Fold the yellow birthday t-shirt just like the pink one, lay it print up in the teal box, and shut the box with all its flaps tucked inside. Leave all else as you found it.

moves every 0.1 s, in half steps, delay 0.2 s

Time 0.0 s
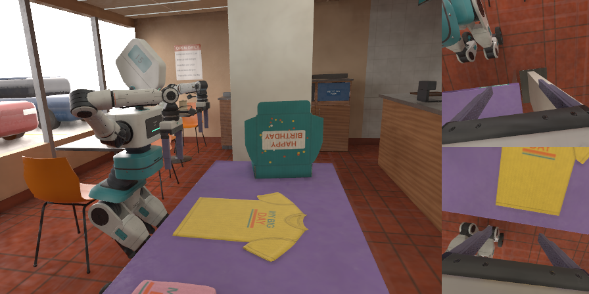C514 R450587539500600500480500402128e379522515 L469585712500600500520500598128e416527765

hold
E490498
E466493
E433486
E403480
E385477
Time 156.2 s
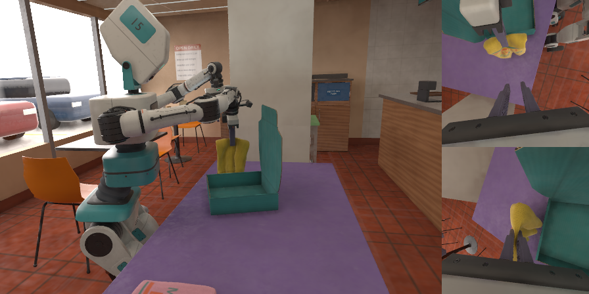C514 R510586610500593538510538408008e487532514 L498561643510599501401510487030e434527679

R502506476
R501504466500498502500
R503504460500498504500e509496460
R503504456e509496458
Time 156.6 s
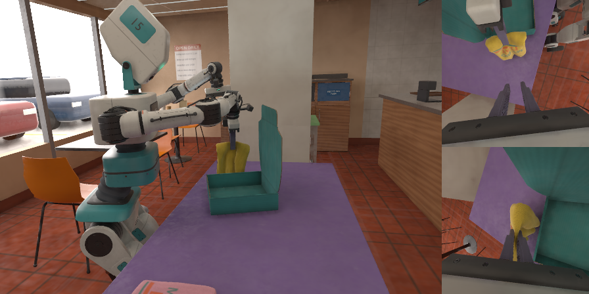C514 R510590606499593538510538408008e489534508 L498561643510599501401510487030e434527679

R505504456498500504500
R505504456
R503506458500500502500
R503508462502500500500
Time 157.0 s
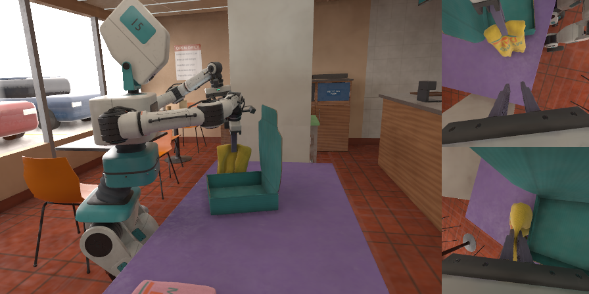C514 R511591597496593537509537408008e491534499 L498561643510599501401510487030e434527679

R503510462
R503510462502500502500
R503510460
R503512460502498502500
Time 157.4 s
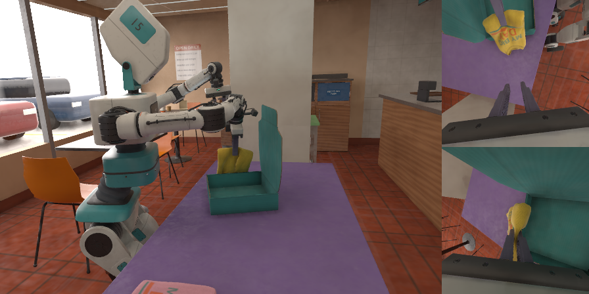C514 R512592589497592538509538408008e491536492 L498561643510599501401510487030e434527679

R503512462502498500500
R503514464502500500500
R503516464502500500500
R503518464504500502500e493506456
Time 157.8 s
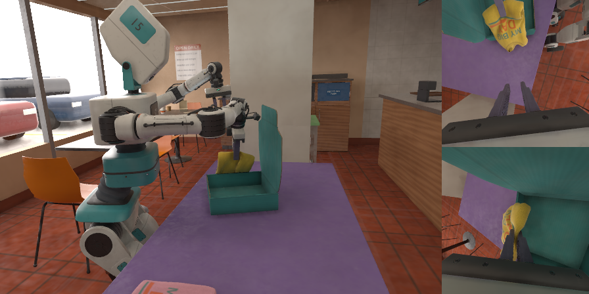C514 R513595579496592540509540409008e491539480 L498561643510599501401510487030e434527679

R503520466504500502500e491510456
R503522466504500500500
R504526468504500500500
R504526470504500500500
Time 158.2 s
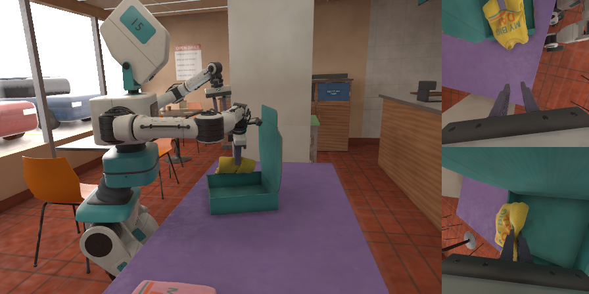C514 R514600571496590543509543410008e489542471 L498561643510599501401510487030e434527679

R502516482
hold
R500500500
hold
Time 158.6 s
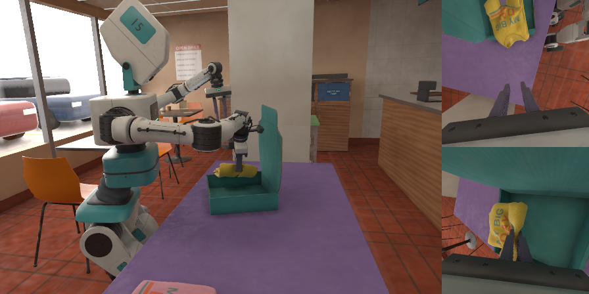C514 R514604566496589545509545411008e488545466 L498561643510599501401510487030e434527679

hold
hold
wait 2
R500500498502500500500
R502506492508500502500
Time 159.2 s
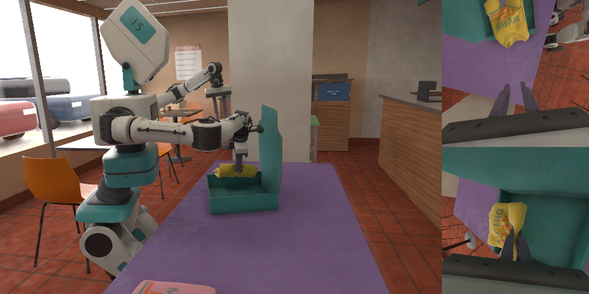C514 R514604566496589545509545411008e488545466 L498561643510599501401510487030e434527679

R502510484514500502500
R502514478518500502500
R502512480518500502500
R502512482518500502500
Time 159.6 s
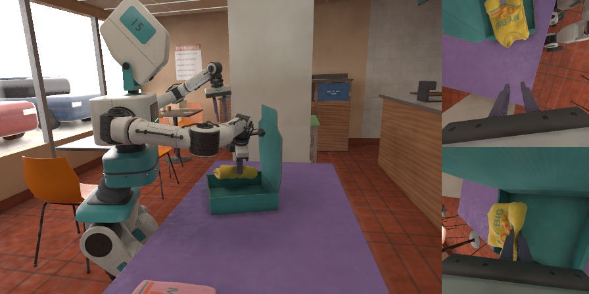C514 R514606564495586551509551415008e486548462 L498561643510599501401510487030e434527679

R502512482516500502500
R502512482516500502500
R500512482516500502500
R502514482516500502500
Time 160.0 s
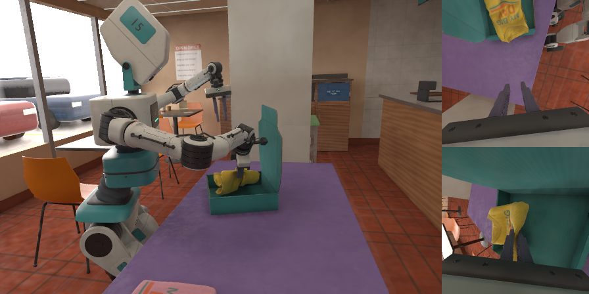C514 R515608559494578562508562422008e481554453 L498561643510599501401510487030e434527679

R502514482514500502500
R502512482514500502500
R502512480514500502500
R504514482514500502500
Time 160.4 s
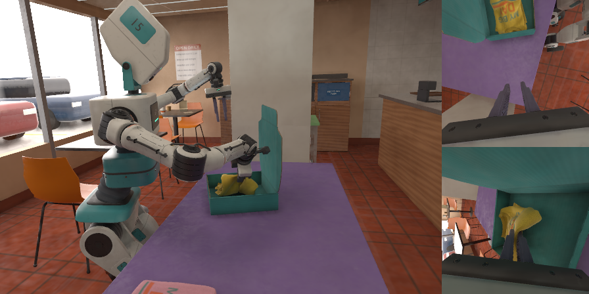C514 R515611555493570571507571430008e476560447 L498561643510599501401510487030e434527679

R502514482514500502500
R500512484514500502500
R502512484512500502500
R504512484510500500500e486510492
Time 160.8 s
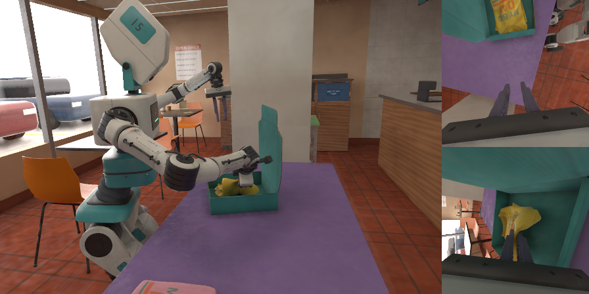C514 R515614551492562578506578438008e471565443 L498561643510599501401510487030e434527679

R502512484506500500500
R502512484504500500500
R502512486504500500500
R502512486504500502500
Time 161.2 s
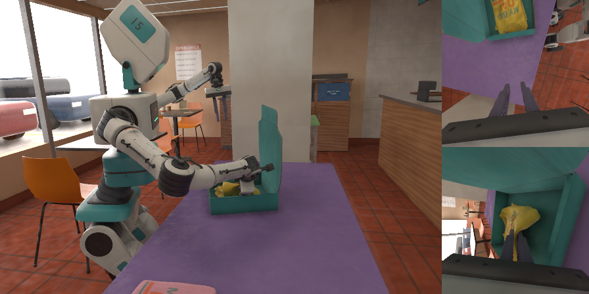C514 R516617547492557582506582443008e468568441 L498561643510599501401510487030e434527679

R500510486504500502500
R500506492
hold
hold
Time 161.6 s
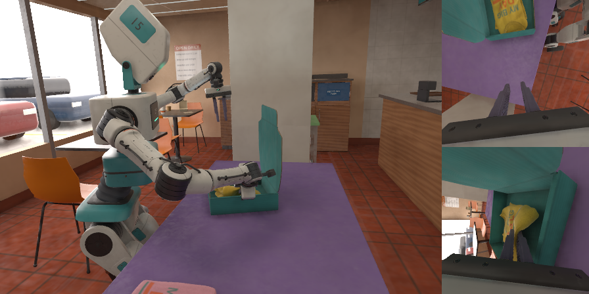C514 R516619544492555583505584446008e466570440 L498561643510599501401510487030e434527679

hold
hold
R500498492496500498500
R500498482492500498500
R500500482490500500500
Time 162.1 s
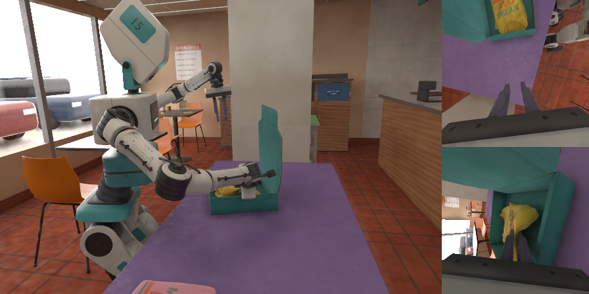C514 R516620544492555583505583445008e466570440 L498561643510599501401510487030e434527679

R500502488488500500500
R502504492484500498500
R500508494480500498500
R498512496480498498500
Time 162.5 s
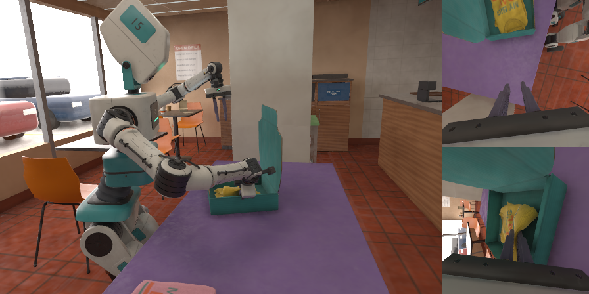C514 R517620541493564577506577437008e467566439 L498561643510599501401510487030e434527679

R500514496480500496500
R500516498478500496500
R500516498478500498500
R500512496482500498500
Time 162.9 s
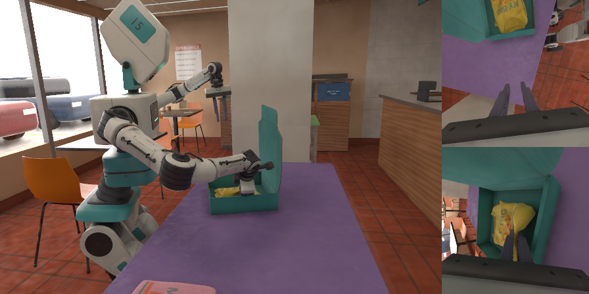C514 R516622540494574567507567427008e469563440 L498561643510599501401510487030e434527679

R498512496486500498500e514484510
R498512498486500498500
R500510500486500498500
R500510500486500500500
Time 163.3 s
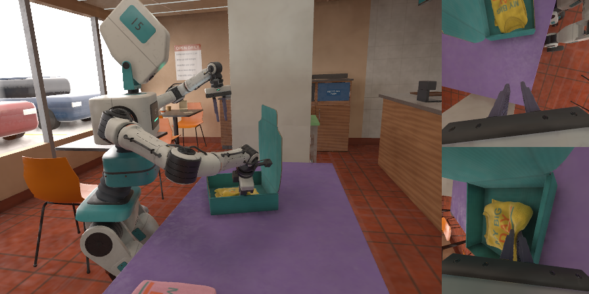C514 R516626539495583556508556417008e474559443 L498561643510599501401510487030e434527679

R500510498486500500500
R500510498486500498500
R500510500488500498500
R498506500492500498500
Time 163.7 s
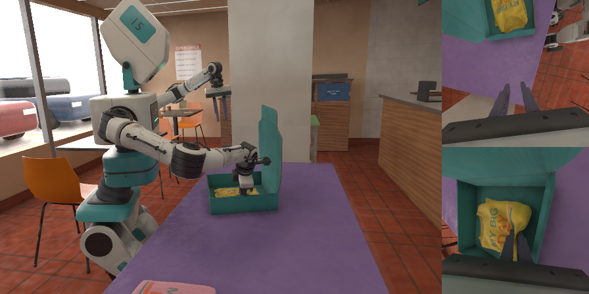C514 R516628539495588548508548413008e476558446 L498561643510599501401510487030e434527679

R500502498
hold
hold
hold
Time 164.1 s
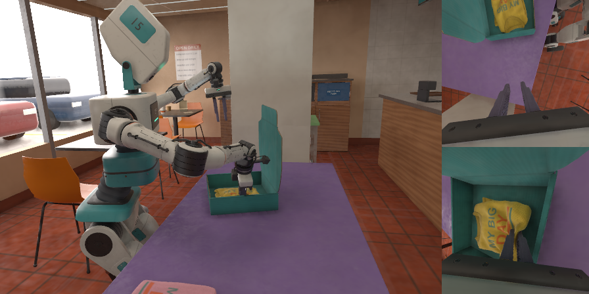C514 R516629539496590544509544411008e477557448 L498561643510599501401510487030e434527679

R500498498500500500514
R500494496500500500516
R500490494
R502484492
R502474488
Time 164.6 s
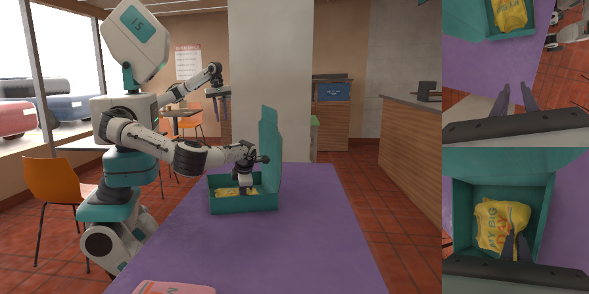C514 R516628538496590544509544411008e477557447 L498561643510599501401510487030e434527679

R502466486
R502458482
R502454480498500500500
R494458494488500500500
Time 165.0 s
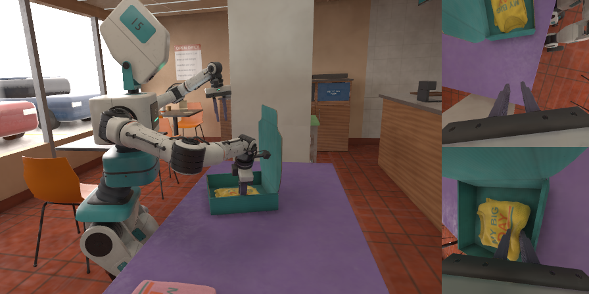C514 R516621536496590544509544411024e476555445 L498561643510599501401510487030e434527679

R484468510478498500500
R480472518474498498500e533458541
R482474516474500496500e531460544
R490482508484500498500
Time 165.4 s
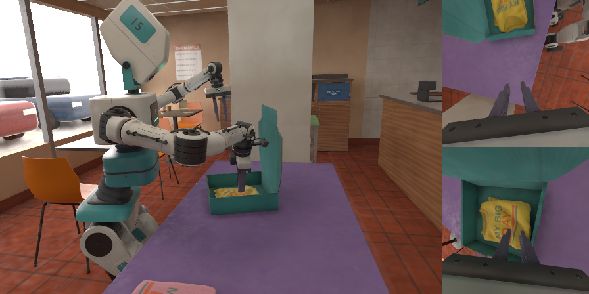C514 R514613535496594534510534406024e478549446 L498561643510599501401510487030e434527679

R496496502494500500500
hold
hold
hold
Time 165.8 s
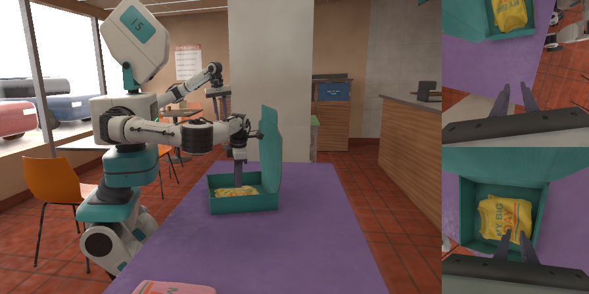C514 R512610537498597524510524403024e482543453 L498561643510599501401510487030e434527679

R502500502500498500508
R502500506500486498500
R500500512498472494516
R498500514496466494500
R500502514496464494518
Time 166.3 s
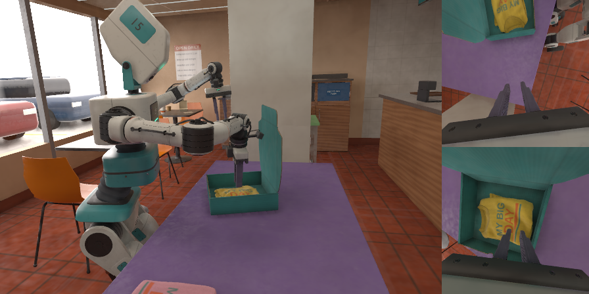C514 R513610538497597523518523404024e483544453 L498561643510599501401510487030e434527679

R500502514496466492500
R500502516496466492508
R500502514496466494500
R500504514496466494508
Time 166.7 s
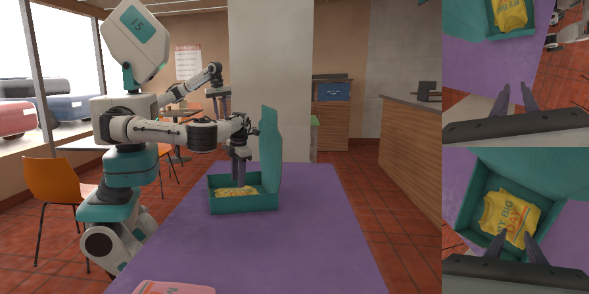C514 R512610541497598519544519412056e485544458 L498561643510599501401510487030e434527679

R500504514496466492500
R500504514496466492508e508494524
R500504514496466494500e508488524
R500504516496466494508e506496522
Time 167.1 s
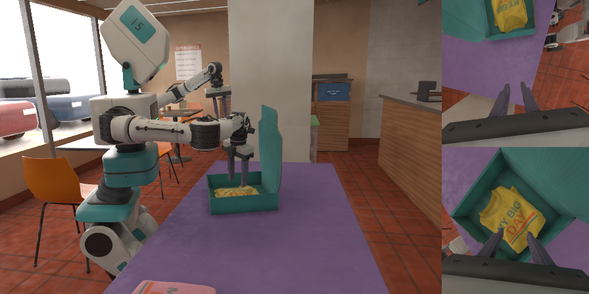C514 R512611544497599515567513427072e487543464 L498561643510599501401510487030e434527679

R500504514496466494500e506498522
R500506514496466494504
R500508516496466494500
R500506516496466496504
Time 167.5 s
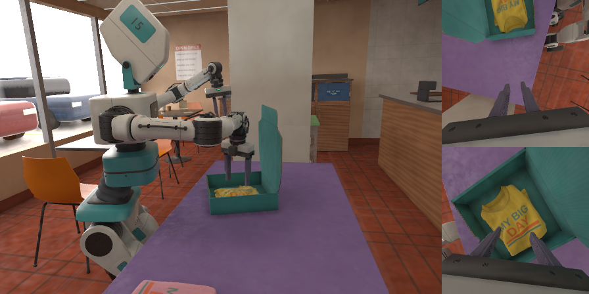C514 R513612547498599511584508447084e489542469 L498561643510599501401510487030e434527679

R498510516496468498500
R500514516494468498504
R500516518494468498500
R498516518496468496504
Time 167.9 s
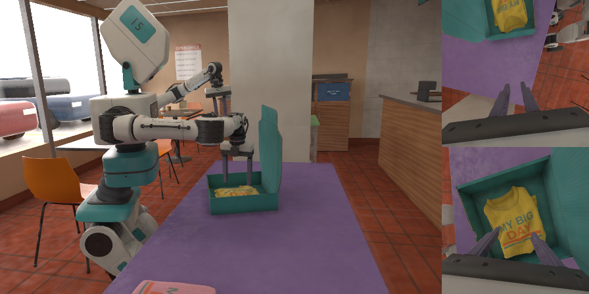C514 R513615552498600506596503474092e490543476 L498561643510599501401510487030e434527679

R498516514496468496500
R500518512496468498504
R500520512496468498500
R500522508496468498500
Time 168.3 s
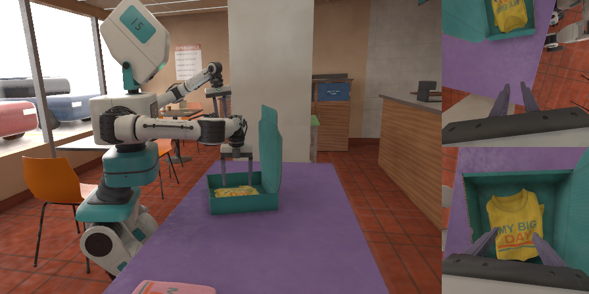C514 R512618555499600502600501499100e491544482 L498561643510599501401510487030e434527679

R500524506496478498500
R500526504498488498500e500506512
R498528504500490500500e498506502
R500526502502492500500
